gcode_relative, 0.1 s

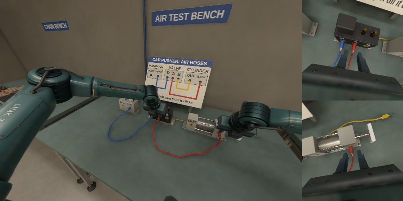R 495 -278 101, 48 -15 -86, -28 -96 1, 28. L 575 51 98, 48 -12 -87, -24 -97 0, 28. Base. Camera 118 14 473, 84 14 -52, 16 -99 0

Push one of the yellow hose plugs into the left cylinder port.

T1 G91 G1 X2.0 Y-9.9 Z6.4 A0.0 B-0.1 C-3.6 S28.4
T2 G91 G1 X-9.7 Y7.0 Z2.8 A0.0 B-0.1 C2.6 S28.4
